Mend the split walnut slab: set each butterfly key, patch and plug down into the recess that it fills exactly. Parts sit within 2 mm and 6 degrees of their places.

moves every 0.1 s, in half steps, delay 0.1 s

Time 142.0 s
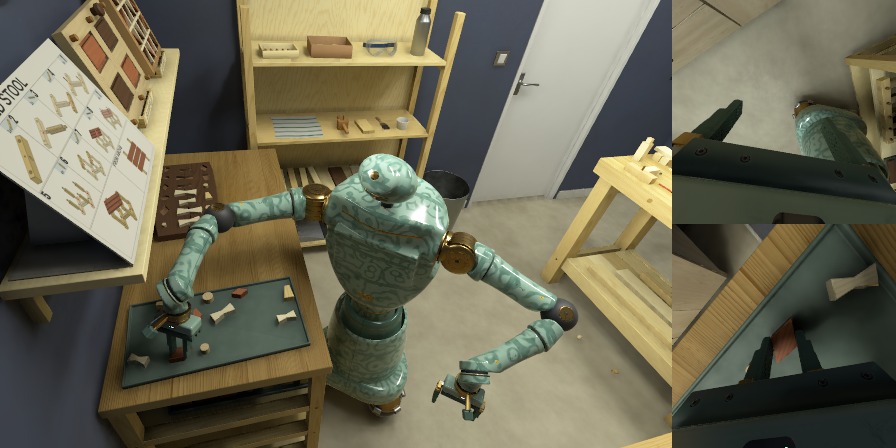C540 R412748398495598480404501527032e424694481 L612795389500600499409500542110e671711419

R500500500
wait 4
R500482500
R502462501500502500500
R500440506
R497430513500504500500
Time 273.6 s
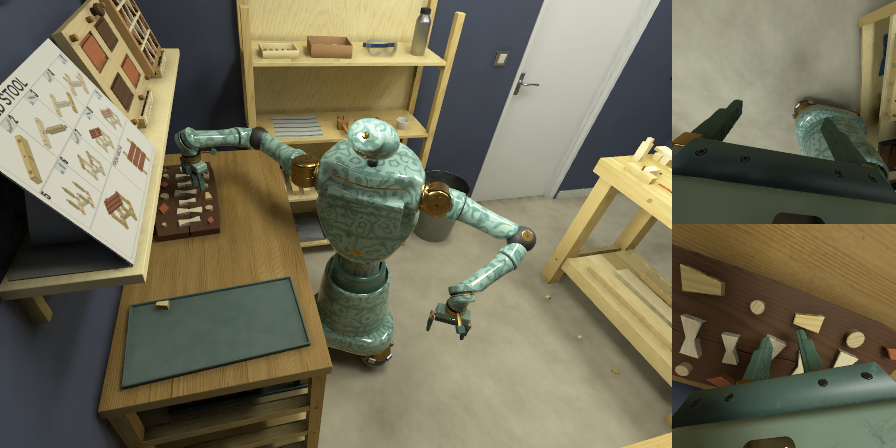C540 R378736575504600505579500439035e433697615 L621795457500600499403500526110e674711497

R506498429504466498500
R506498429504464498500
R504498429503464500500e466500460
R504498429501466498500e467506458
R505498427501466498500e467502453
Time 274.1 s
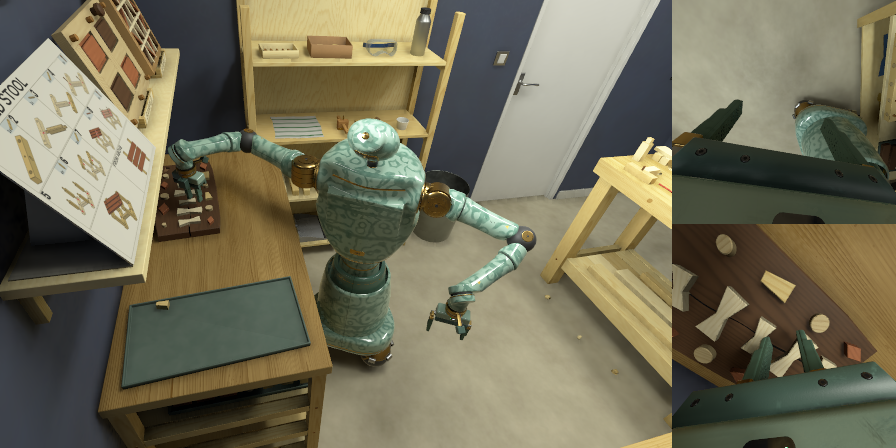C540 R379736555503599510595500469035e423695604 L621795457500600499403500526110e674711497

R504498429502466501500e471498454
R505498427502464501500e473500452
R504496429500464500500e474500451
R504496429500464500500e475500449
R505498427500466500500
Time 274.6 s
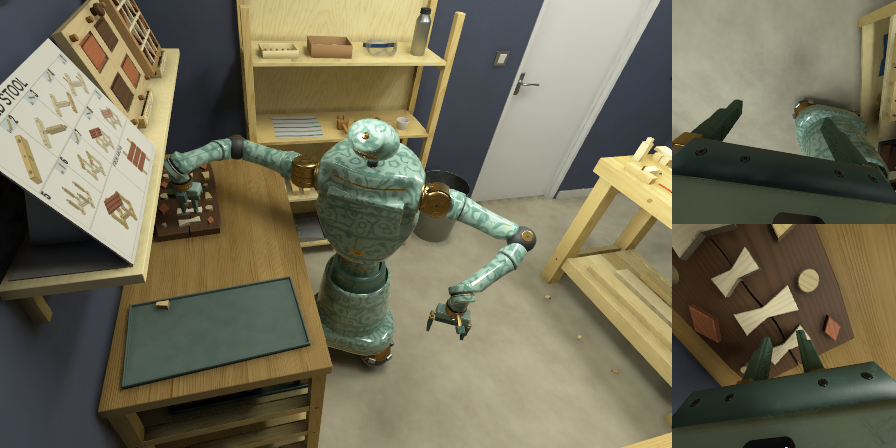C540 R380736535500599512600500503035e415695591 L621795457500600499403500526110e674711497

R506498426502466501500
R505498427502464501500
R504498429502464501500
R504498429502466501500
R505498427502464501500
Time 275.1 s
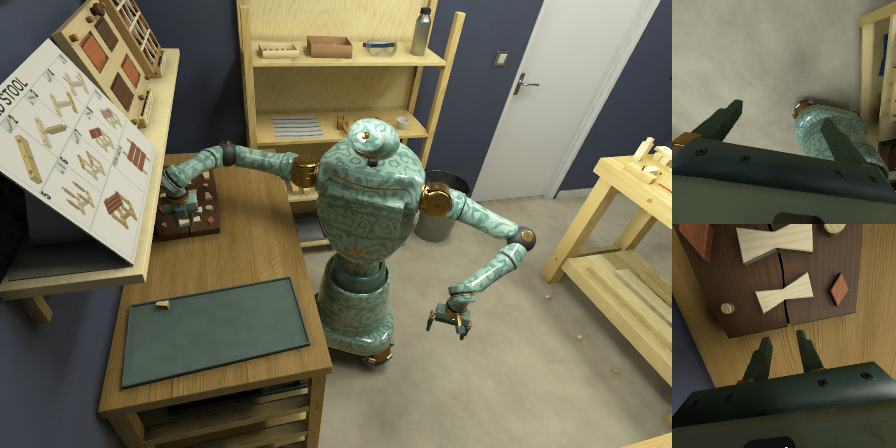C540 R382736515495599513593500535035e409694575 L621795457500600499403501526110e674711497

R503498426503464503500
R504498429503466503500
R504498429505466504500
R502498430506466505500
R502500428505464507500
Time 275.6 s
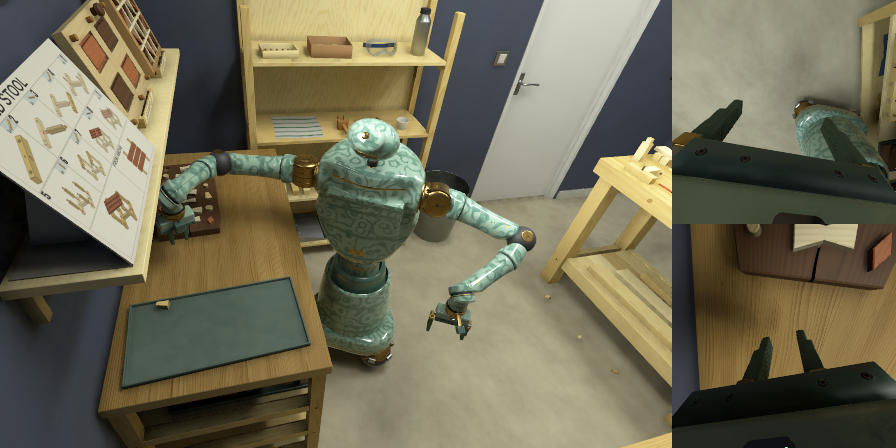C540 R383736495489598514577499564035e407693557 L621795457500600499403501526110e674711497

R504500429503464508500e505494436
R504500429505464510500
R502498428503464508500
R503498426503466505500
R502498428502466504500
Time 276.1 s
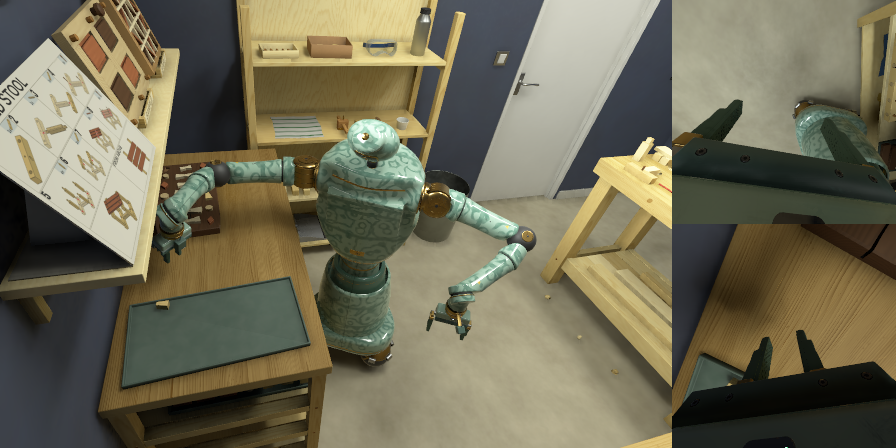C540 R383736475478597514550499586035e409693538 L621795457500600499403500526110e674711497

R502498425500464506500
R503498426500464506500
R503498426500464506500
R503500426499464504500
R504506429499466504500
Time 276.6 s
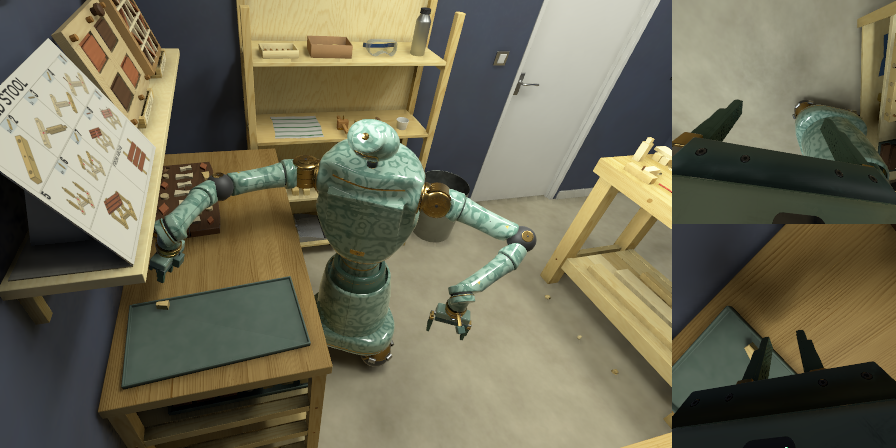C540 R384736454471595507519499598035e416694520 L621795457500600499403501526110e674711497

R502512433498468506500
R502520449498472506500
R501526469499476504500
R499520486499484502500
R498512496
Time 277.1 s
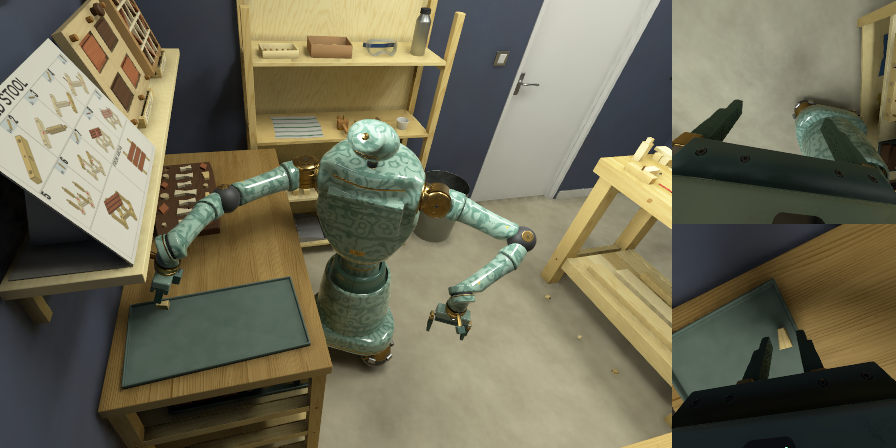C540 R385741439467594498490499600035e423697509 L621795457500600499403500526110e674711497

R500506500499498502500
hold
hold
hold
hold
R500510503
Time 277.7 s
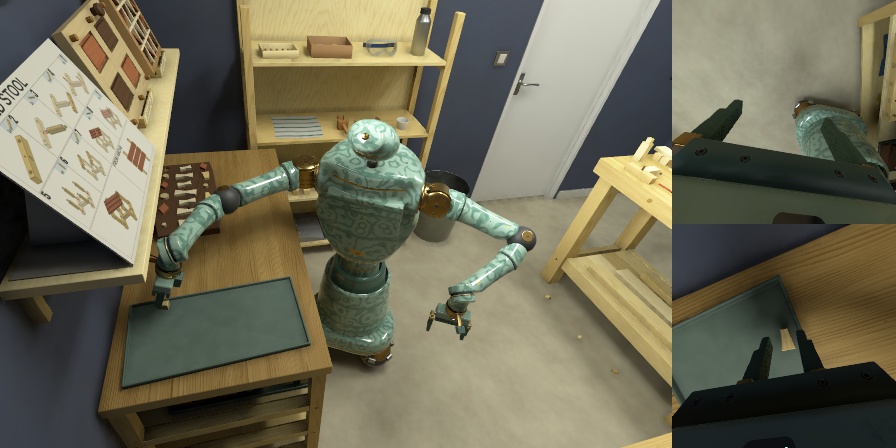C540 R385743438467594496487500599035e423698510 L621795457500600499403500526110e674711497

R500520503
R500522503
R502520501
R502514501498500499500
R500508500
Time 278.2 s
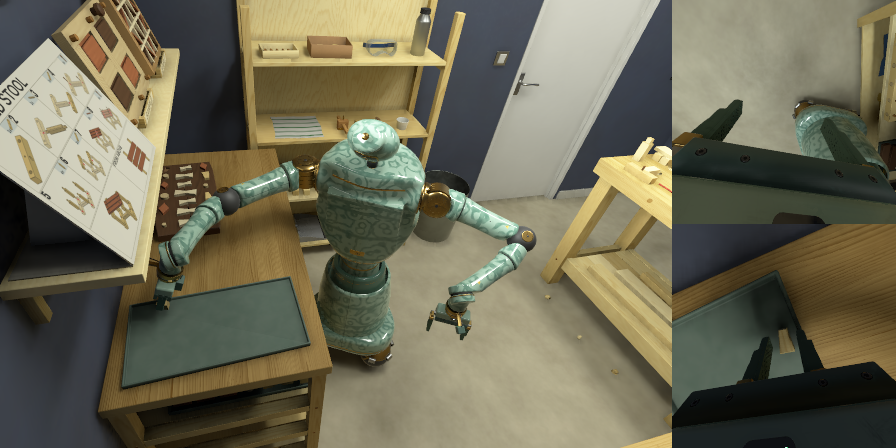C540 R385747438467594496487500599035e423700510 L621795457500600499403500526110e674711497

R499502502
hold
R502498501500500500465
hold
hold
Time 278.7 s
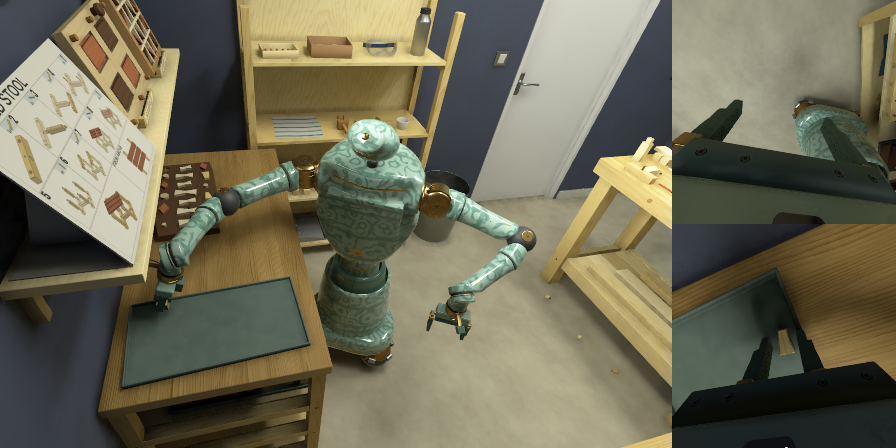C540 R385748438467594496487500599026e422701511 L621795457500600499403500526110e674711497

hold
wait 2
R499484502
R499466502
R500450503
R502442501
